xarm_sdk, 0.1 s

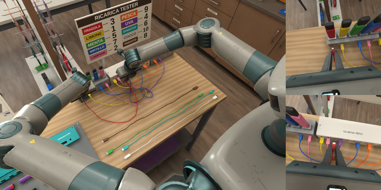R 743 -19 52, 39 0 -92, 1 -100 1, 15. L 745 243 54, 39 1 -92, 2 -100 0, 11. Base. Camera 89 318 876, 49 -35 -80, -57 -82 1
right.set_servo_cartesian([743.3, -19.4, 51.9, 179.6, -22.7, 0.5])
right.set_gripper_position(97)
left.set_servo_cartesian([745.0, 243.2, 53.8, 180.0, -23.3, 1.4])
left.set_gripper_position(74)
base.move(0.0, 0.0, 0.0)

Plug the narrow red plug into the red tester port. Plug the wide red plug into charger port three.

right.set_servo_cartesian([745.5, -20.1, 51.2, 179.7, -22.9, 0.5])
right.set_gripper_position(1)
left.set_servo_cartesian([746.3, 242.8, 53.2, 179.9, -23.4, 1.3])
left.set_gripper_position(0)
base.move(0.1, 0.0, 0.0)
